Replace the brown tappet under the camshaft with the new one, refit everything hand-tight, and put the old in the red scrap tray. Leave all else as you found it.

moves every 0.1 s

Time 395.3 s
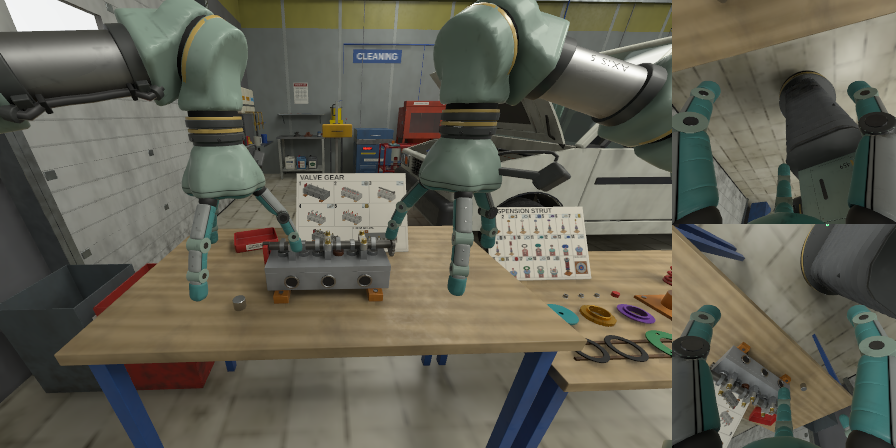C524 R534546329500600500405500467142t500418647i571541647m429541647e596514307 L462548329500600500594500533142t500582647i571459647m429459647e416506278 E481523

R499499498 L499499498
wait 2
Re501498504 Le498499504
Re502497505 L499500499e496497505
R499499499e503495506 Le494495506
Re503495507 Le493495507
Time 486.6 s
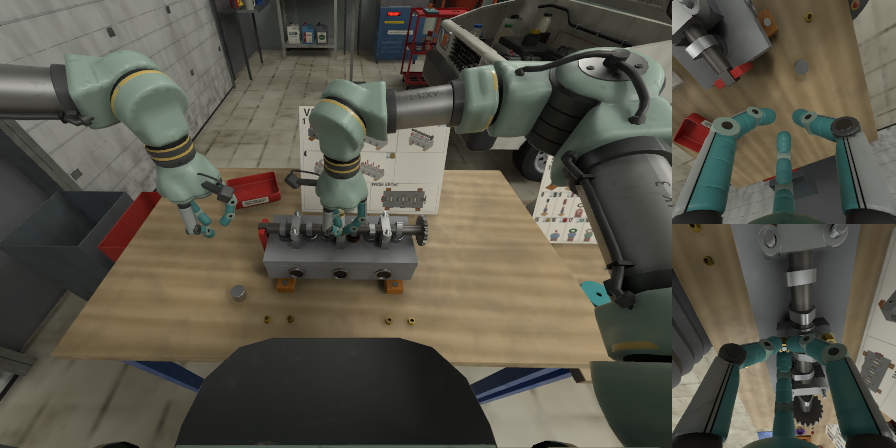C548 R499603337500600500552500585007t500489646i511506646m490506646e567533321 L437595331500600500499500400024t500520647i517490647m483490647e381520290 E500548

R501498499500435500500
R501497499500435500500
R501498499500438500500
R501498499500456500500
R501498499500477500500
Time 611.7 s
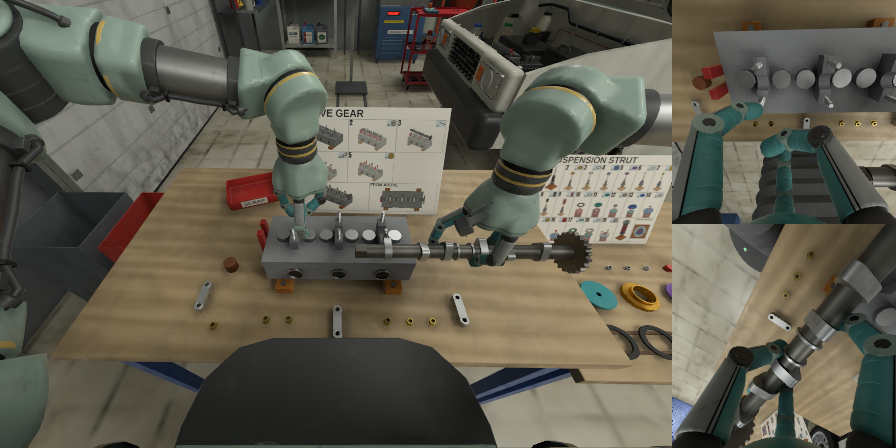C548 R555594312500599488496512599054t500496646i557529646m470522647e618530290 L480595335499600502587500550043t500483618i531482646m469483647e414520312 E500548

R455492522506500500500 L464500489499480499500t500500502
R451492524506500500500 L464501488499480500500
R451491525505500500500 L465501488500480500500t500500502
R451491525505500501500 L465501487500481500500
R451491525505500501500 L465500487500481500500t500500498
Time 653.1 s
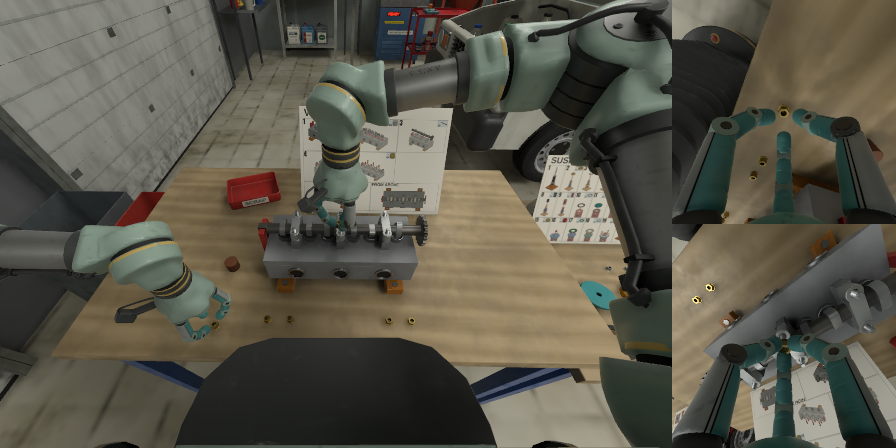C548 R499599337501600500459500591008t500489647i511506646m490506647e565524318 L431634300500600500416500554024t500520647i517490646m483490647e366555282 E500548

hold
hold
R502499499 L501499499
hold
hold
R503504498
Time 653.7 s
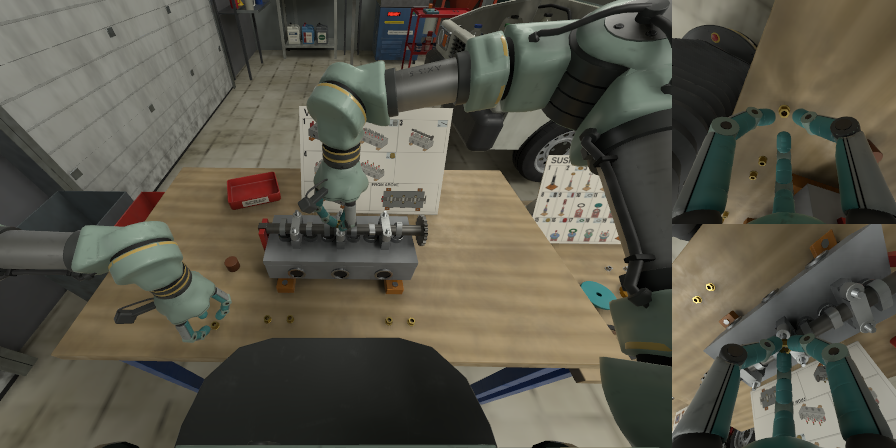C548 R499599337501600500459500591008t500489647i511506646m490506647e565524318 L431634300501600500415501553024t500520647i517490646m483490647e366555282 E500548

R504508497
R504511497
R503509498
R501505499500501501500
R501502499500503500500
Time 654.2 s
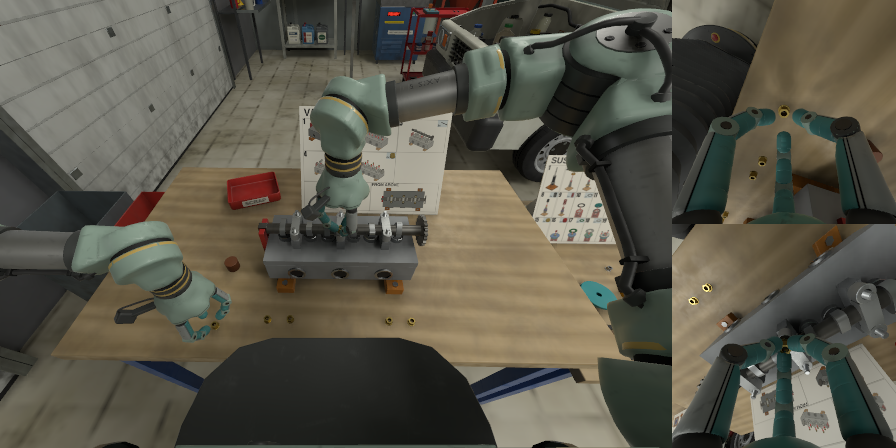C548 R500603337500600500459500591008t500490646i511506646m490506647e566526319 L431634300501600500415501553024t500520647i517490646m483490647e366555281 E500548

R501500498500507500500
R501499498500512500500
R501499498500522500500
R501499498500533500500
R501499498500546500500
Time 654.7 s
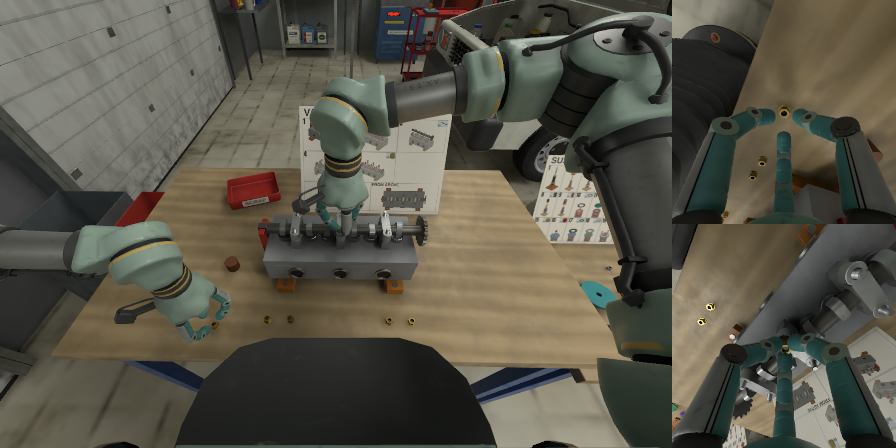C548 R500603336501600500489500599008t500490646i512506646m490507647e566526319 L431634300501600500415501553024t500520647i517490646m483490647e366555281 E500548

R501499498500555501500
R502499499500561501500
R502499499500564500500
R502499499500565500500m511491493
R502499499500565500500
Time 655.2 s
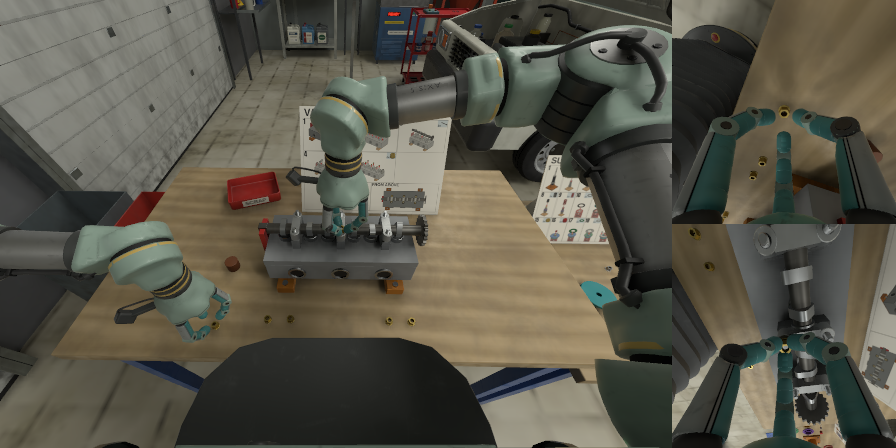C548 R500603337500600500572500569008t500489646i513505646m491507646e567529320 L431634300501600500415501553024t500520647i517490646m483490647e366555282 E500548

R502499499501565500500
R502499499500565500500
R502499499500565500500i486496493m509492494
R502499499500565500500
R503499498500565500500
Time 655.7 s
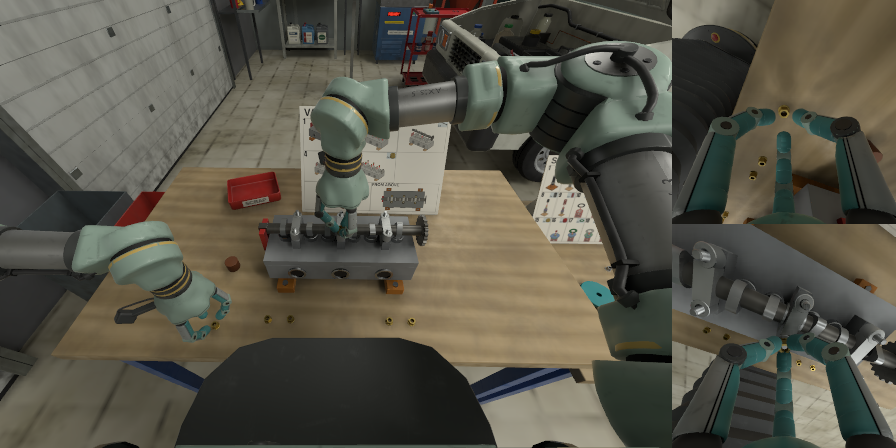C548 R500603337500600500598500479008t500488647i512505646m490505646e568532321 L431634300501600500415501553024t500520647i517490646m483490647e366555282 E500548

R503499498500565500500
R503499498500565500500
R503499498500565499500
R503499498500565499500
R503499498500565500500
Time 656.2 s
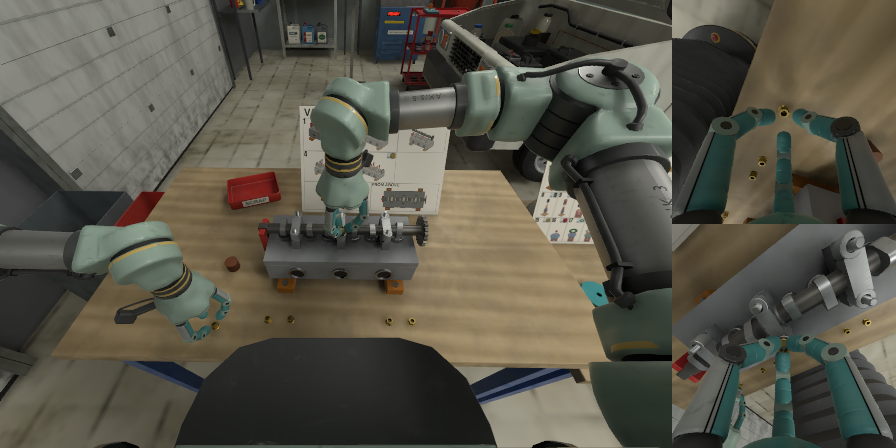C548 R500603337500600500538500407008t500488647i511505646m489504646e569536321 L431634300501600500415501553024t500520647i517490646m483490647e366555281 E500548

R502499497500565500500i489496494
R502499497500565500500
R502499497499565500500
R502499497500565500500i490495495m513494493
R502499497500565500500
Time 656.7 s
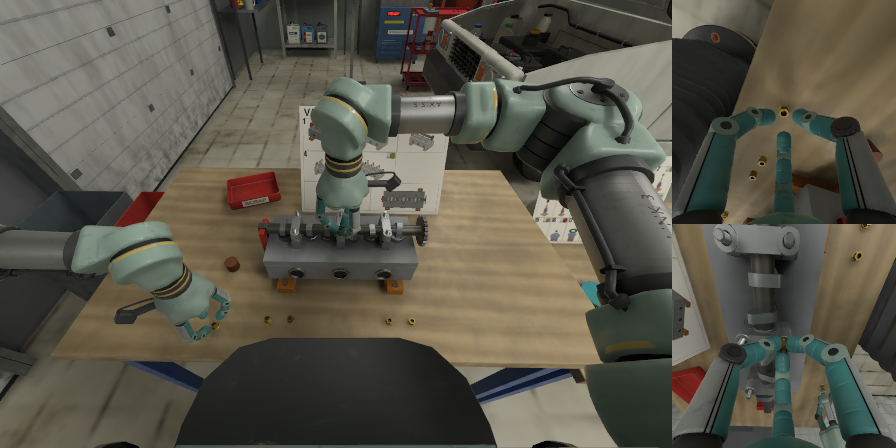C548 R500603337500600501445500417008t500488647i510506646m488505647e569541322 L431634300501600500415501553024t500520647i517490646m483490647e366555281 E500548

R502499497500564500500e498519503
R502499497499564500500
R502500497499565500500
R502499497500565500500
R501500497500561500500i491493494
